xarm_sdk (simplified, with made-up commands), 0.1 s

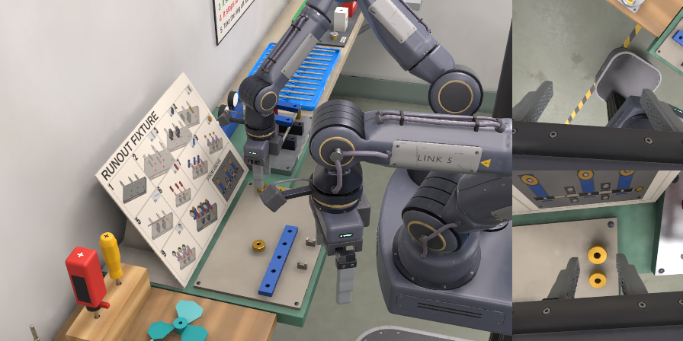R 466 -87 855, 0 0 -100, -3 -100 0, 45. L 210 415 1110, 0 0 -100, 42 -91 0, 110. Base. Camera 102 1078 1775, 25 -76 -59, -96 -28 -4
right.set_servo_cartesian([466.1, -87.3, 854.7, 179.8, 0.0, -1.5])
right.set_gripper_position(351)
left.set_servo_cartesian([209.6, 414.9, 1110.1, -179.9, 0.1, 25.1])
left.set_gripper_position(850)
base.move(0.0, 0.0, 0.0)

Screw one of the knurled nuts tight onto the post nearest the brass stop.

right.set_servo_cartesian([467.5, -87.1, 842.9, 179.7, 0.1, -1.5])
base.move(0.1, -0.1, 0.0)
